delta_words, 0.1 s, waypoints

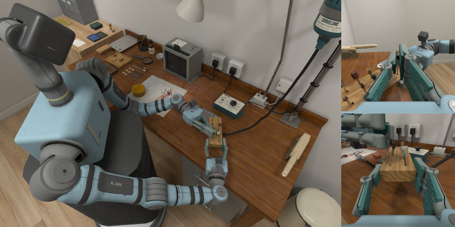R 165 754 443, 13 7 99, 99 0 -13, 58. L 141 691 464, 60 1 -80, -80 -5 -60, 4. Camera 846, -4 77 64, 100 5 0

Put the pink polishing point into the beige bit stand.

R left 1 up 2 tipaway 0 close 10 L right 2 down 2 near 3 tipaway 1 tipright 1 close 1
